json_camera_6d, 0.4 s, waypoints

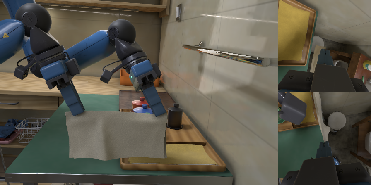R -150 40 636, 38 89 24, 8 22 -97, 2. L 49 46 661, 43 90 -12, 10 -18 -98, 2. Base. Camera 1159, 6 -97 -22
{"right": {"position": [-0.150, 0.040, 0.636], "rotation": [0.922, -0.387, -0.011, 0.082, 0.224, -0.971], "gripper": 0.002}, "left": {"position": [0.049, 0.046, 0.661], "rotation": [0.899, -0.405, 0.164, 0.098, -0.178, -0.979], "gripper": 0.002}, "base": [0.000, 0.000, 0.000]}

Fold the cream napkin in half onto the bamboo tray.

{"right": {"position": [-0.099, 0.044, 0.636], "rotation": [0.921, -0.389, -0.008, 0.087, 0.224, -0.971], "gripper": 0.000}, "left": {"position": [0.100, 0.051, 0.663], "rotation": [0.894, -0.410, 0.180, 0.103, -0.203, -0.974], "gripper": 0.000}, "base": [0.000, 0.000, 0.000]}
